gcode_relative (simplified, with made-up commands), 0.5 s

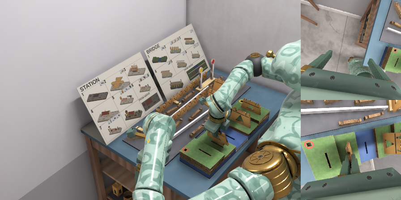R 411 -72 112, 16 -28 -95, -4 -96 28, 5. L 426 300 204, 20 0 -98, -1 -100 0, 110. Base. Camera -102 850 1037, 55 -59 -59, -75 -65 -5

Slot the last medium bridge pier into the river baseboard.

T1 G91 G1 X-0.1 Y-0.2 Z-8.1 A-0.5 B-0.3 C-0.1 S0.1
